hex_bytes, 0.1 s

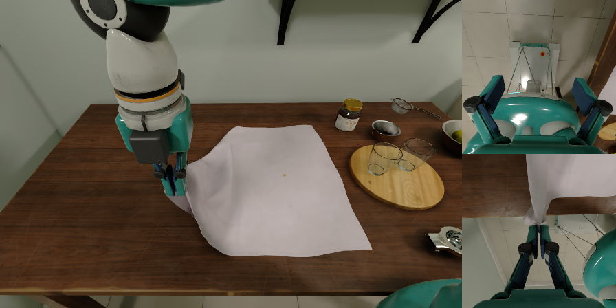R -85 265 214, 0 100 0, 100 0 0, 3. L -81 275 -97, 0 100 0, 1 0 100, 96. Camera 506, -1 69 72, 100 1 0

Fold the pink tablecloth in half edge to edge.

7FE912827800800800F4A800800800800800800000
